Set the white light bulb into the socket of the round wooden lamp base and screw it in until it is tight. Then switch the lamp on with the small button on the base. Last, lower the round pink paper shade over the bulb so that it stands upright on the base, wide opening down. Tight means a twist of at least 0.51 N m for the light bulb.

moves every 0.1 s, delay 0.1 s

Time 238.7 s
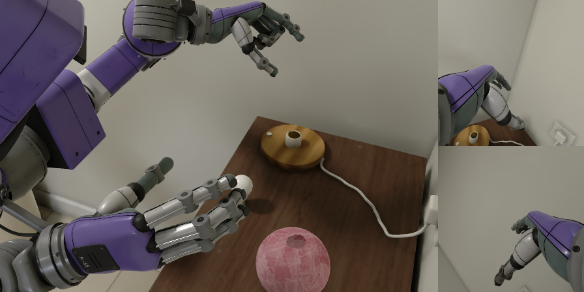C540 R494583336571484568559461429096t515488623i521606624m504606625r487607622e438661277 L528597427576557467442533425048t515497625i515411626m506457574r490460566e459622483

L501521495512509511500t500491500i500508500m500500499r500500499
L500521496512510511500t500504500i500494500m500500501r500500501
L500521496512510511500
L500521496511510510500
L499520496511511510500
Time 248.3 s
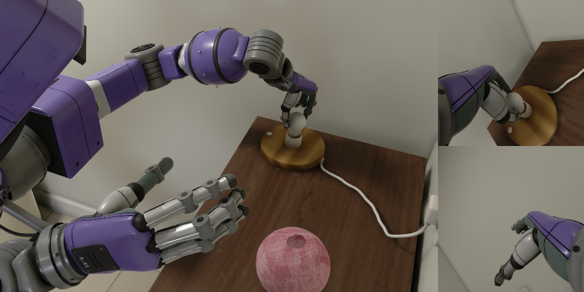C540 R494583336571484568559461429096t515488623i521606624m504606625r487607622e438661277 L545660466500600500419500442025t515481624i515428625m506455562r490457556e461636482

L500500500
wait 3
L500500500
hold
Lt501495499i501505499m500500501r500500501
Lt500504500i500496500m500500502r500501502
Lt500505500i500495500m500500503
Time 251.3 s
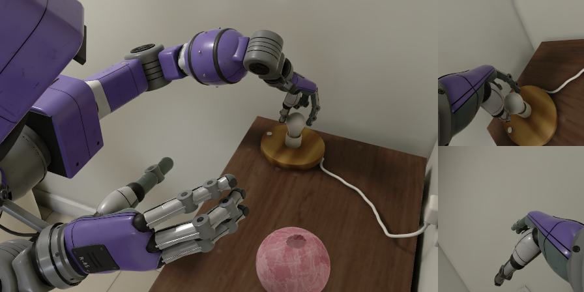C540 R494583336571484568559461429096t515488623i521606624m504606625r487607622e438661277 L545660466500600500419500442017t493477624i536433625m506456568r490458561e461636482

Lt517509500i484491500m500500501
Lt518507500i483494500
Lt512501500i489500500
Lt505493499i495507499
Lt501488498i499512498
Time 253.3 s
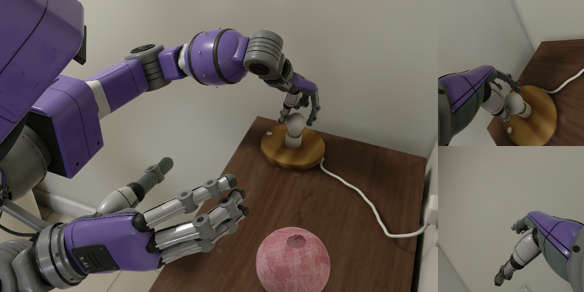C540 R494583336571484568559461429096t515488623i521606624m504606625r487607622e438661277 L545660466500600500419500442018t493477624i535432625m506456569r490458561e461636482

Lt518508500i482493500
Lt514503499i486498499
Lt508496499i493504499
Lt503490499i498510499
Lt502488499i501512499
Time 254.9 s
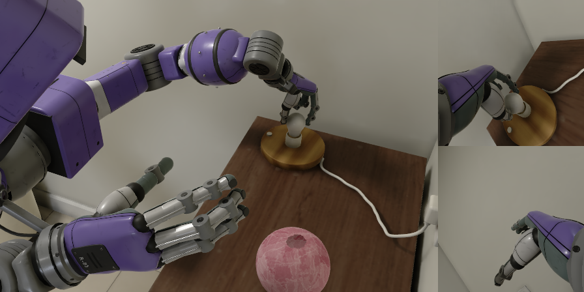C540 R494583336571484568559461429096t515488623i521606624m504606625r487607622e438661277 L545660465500600500419500442014t497475624i533435625m506456569r490458561e461636482

Lt497503500i503497500
Lt503506500i498494500
Lt512508500i489492500
Lt518509500i483492500
Lt516506500i483495500
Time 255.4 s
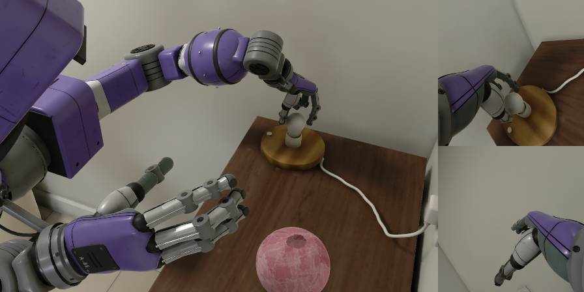C540 R494583336571484568559461429096t515488623i521606624m504606625r487607622e438661277 L545660466500600500419500442023t498480624i531428625m506456569r490458561e461636482

Lt510499499i490501499
Lt504492499i496508499
Lt502488498i500513498
Lt499489499i502512499
Lt498489499
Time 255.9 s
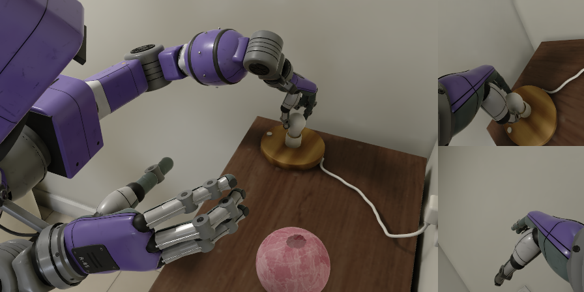C540 R494583336571484568559461429096t515488623i521606624m504606625r487607622e438661277 L545660466500600500419500442025t514482624i515428625m506456569r490458561e461636482

Lt497489499i504511498
L500501500t495488498i505512497
Lt493487498i506512497
Lt493486499i506513498
Lt494485499i505514498
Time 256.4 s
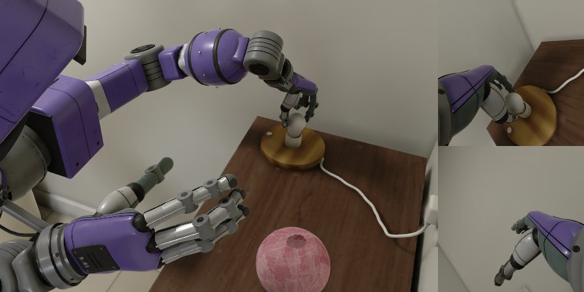C540 R494583336571484568559461429096t515488623i521606624m504606625r487607622e438661277 L545660465500600500419500442023t506480624i522429625m506456569r490458561e461636482

Lt497484499i504514498
Lt498485499i501514497
Lt496497500i504503500
Lt496500500i504499500
Lt496502500i504498500
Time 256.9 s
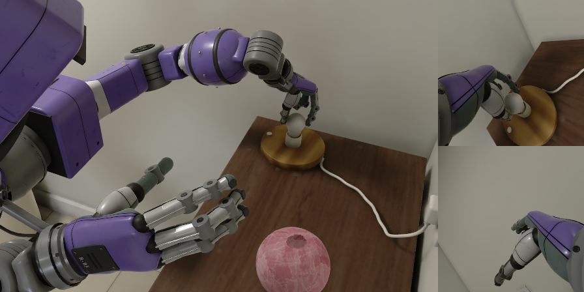C540 R494583336571484568559461429096t515488623i521606624m504606625r487607622e438661277 L545660465500600500419500442015t495475624i534435625m506456569r490458561e461636482

Lt500504500i500496500
Lt508507500i492492500
Lt516509500i485491500
L500500500t518507500i482493500
Lt513502499i488499499
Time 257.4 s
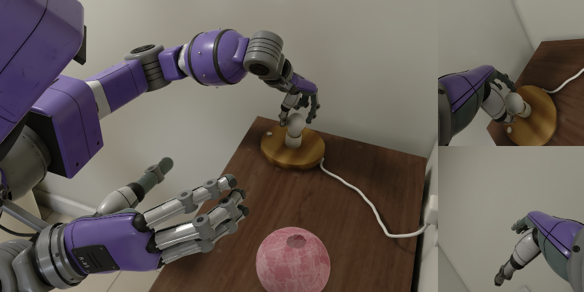C540 R494583336571484568559461429096t515488623i521606624m504606625r487607622e438661277 L545660466500600500419500442028t505483624i524425626m506456569r490458561e461636482

Lt506495499i494506499
Lt502489499i499512499
Lt501488499i500512499
Lt498489498i502511498
Lt497489498i503511497
Lt495489498i505511497
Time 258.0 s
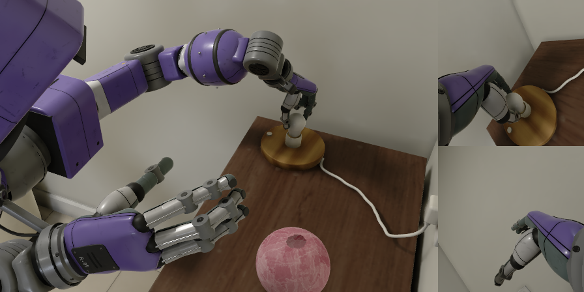C540 R494583336571484568559461429096t515488623i521606624m504606625r487607622e438661277 L545660466500600500419500442025t514481624i515428625m506456569r490458561e461636482

Lt494488499i506512498
Lt493486499i506513498
Lt494485499i505514498
Lt495485499i504514498
Lt497485499i502514497
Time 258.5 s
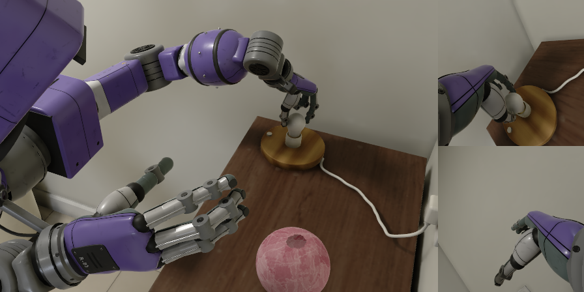C540 R494583336571484568559461429096t515488623i521606624m504606625r487607622e438661277 L545660465500600500419500442021t503479624i526431625m506456569r490458561e461636482

Lt500485499i500513497
Lt496498500i504501500
Lt495502500i504498500
Lt497503500i502496500
Lt505506500i496493500
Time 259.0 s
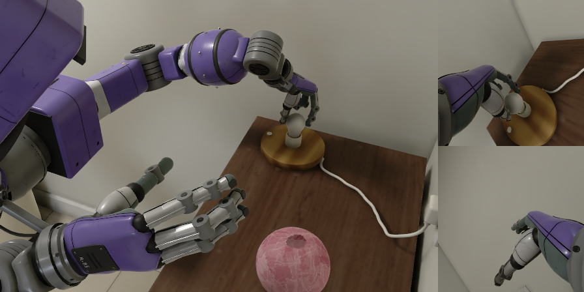C540 R494583336571484568559461429096t515488623i521606624m504606625r487607622e438661277 L545660466500600500419500442015t494475624i535434625m506456569r490458561e461636482

Lt513508500i487491500
Lt518509500i482493500
Lt515505499i485497499
Lt509498499i492503499
Lt504491499i498509499
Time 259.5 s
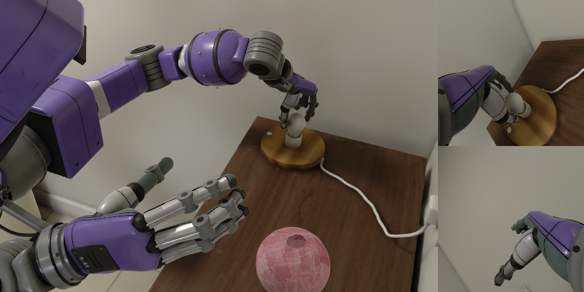C540 R494583336571484568559461429096t515488623i521606624m504606625r487607622e438661277 L545660466500600500419500442030t511485624i517424625m506456569r490458561e461637482

Lt502488499i501512499
Lt499489498i502511498
Lt498489498
Lt496489498i504511498
Lt495488499i506512498
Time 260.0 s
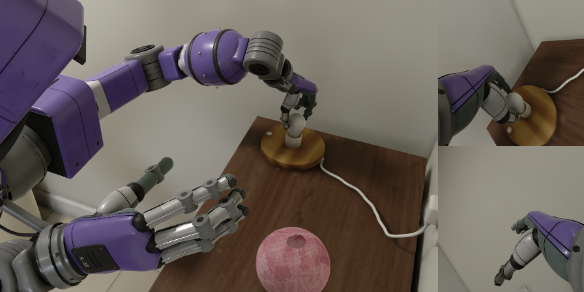C540 R494583336571484568559461429096t515488623i521606624m504606625r487607622e438661277 L545660466500600500419500442025t513481624i516428625m506456569r490458561e461637482

Lt494487499i507512498
Lt494486499i506513498
Lt495485499i504514498
Lt497485499i503514497
Lt499485499i500513497
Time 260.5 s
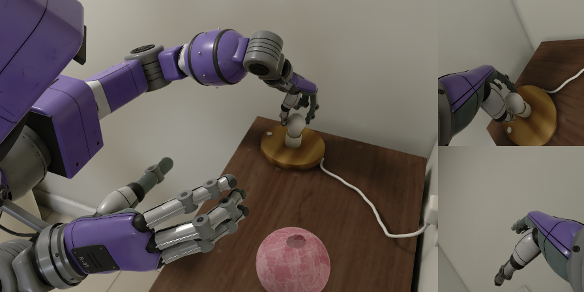C540 R494583336571484568559461429096t515488623i521606624m504606625r487607622e438661277 L545660465500600500419500442019t501478624i528432625m506456569r490458561e461636482

Lt496497500i503502500
Lt496501500i504499500
Lt496502500i503497500
L500501500t501505500i499495500
Lt510508500i491492500
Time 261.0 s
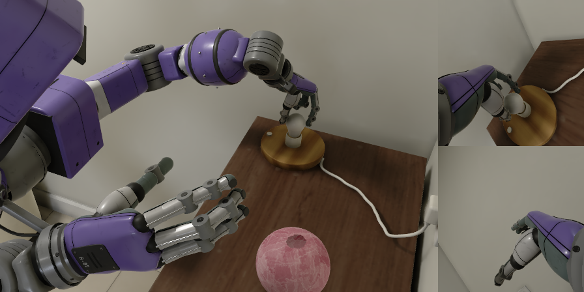C540 R494583336571484568559461429096t515488623i521606624m504606625r487607622e438661277 L545660466500600500419500442016t493476624i536434625m506456569r490458561e461636482

Lt517509500i484492500
Lt518507500i483494500
Lt511501499i489500499
Lt505494499i495507499
Lt502488498i500512498
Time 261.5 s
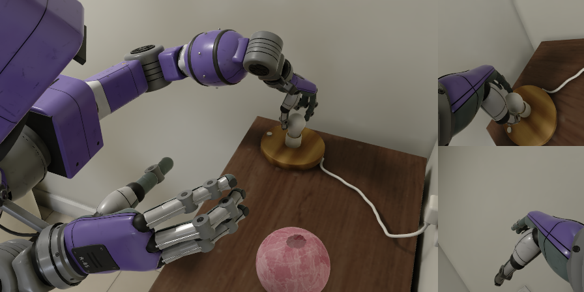C540 R494583336571484568559461429096t515488623i521606624m504606625r487607622e438661277 L545660466500600500419500442030t513485624i516424625m506456569r490458561e461637482

Lt499488499i502512499
Lt498489499
Lt497489498i503511498
Lt495489498i504512497
Lt494488498i506512497
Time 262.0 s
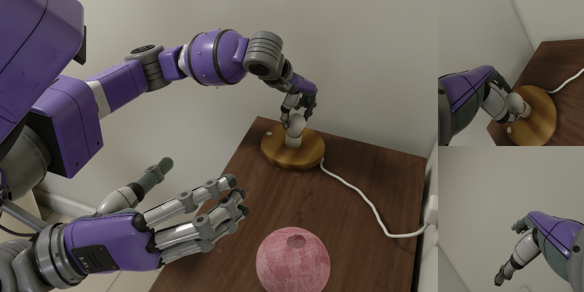C540 R494583336571484568559461429096t515488623i521606624m504606625r487607622e438661277 L545660465500600500419500442024t512481624i517428625m506456569r490458561e461637482

Lt494486499i507513498
Lt494485499i505514498
Lt496484499i504514497
Lt498485499i501514497
Lt496496500i504504500
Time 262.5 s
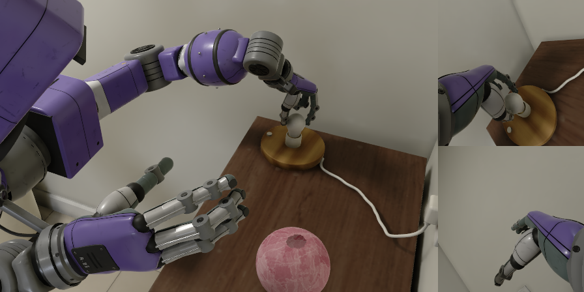C540 R494583336571484568559461429096t515488623i521606624m504606625r487607622e438661277 L545660465500600500419500442016t499476624i531433625m506456569r490458561e461636482

Lt495500500i503500500
Lt495502500i503498500
Lt499503500i501496500
L500501500t506507500i494493500
Lt515509500i486491500
